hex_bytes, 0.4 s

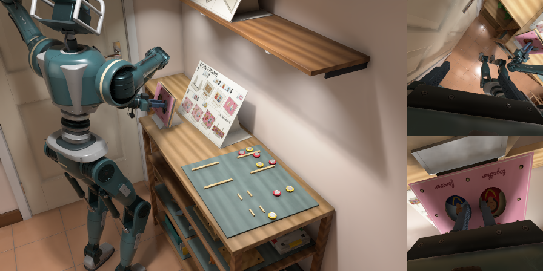R -231 969 1751, 85 31 42, -44 1 90, 27. L -610 556 1916, 0 100 0, 81 0 -59, 110. Base. Camera 1879, -1 55 83, 100 1 0

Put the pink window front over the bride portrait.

8037F9864800800800FFF800800800800800800000800800800
